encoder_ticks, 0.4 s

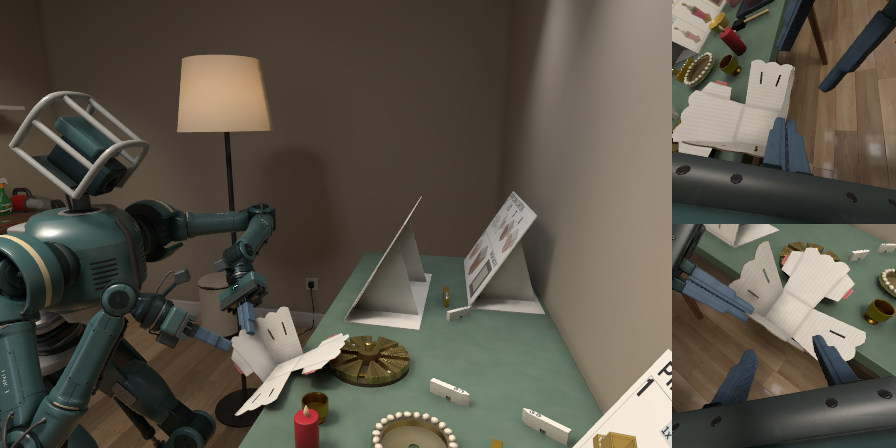R joints 22 20 -14 140 -148 96 -12, 442 -124 870, 71 40 -58, 66 -68 33, 66. L joints 91 37 -96 118 -124 36 -6, 463 -40 859, 42 -70 -57, -81 0 -59, 1. Torso joints 230. Base. Camera 869 -835 1291, -24 94 -22, 97 25 -1
2303,2278,1884,3642,366,3137,1907,66,3084,2465,951,3391,636,2459,1980,1,230,0,0,2048

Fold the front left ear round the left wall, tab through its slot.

2321,2305,1814,3667,269,3175,2142,66,3086,2465,952,3391,639,2459,1979,0,228,0,0,2048
